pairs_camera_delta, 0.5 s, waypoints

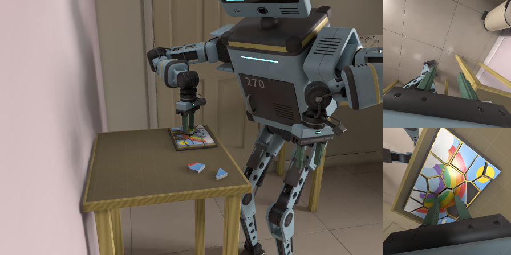R -14 1 1401, 1 94 35, -54 30 -79, 36. L 350 105 982, 0 94 35, -95 11 -28, 52. Base. Camera 542, -1 -94 -35

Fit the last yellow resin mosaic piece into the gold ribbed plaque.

R: position x=+0 y=+3 z=+4 rotation rx=+0.5 ry=+0.4 rz=+0.3 grip=-5 | L: position x=+0 y=+0 z=+0 | base forward=+0 left=+0 turn_left=+0.0
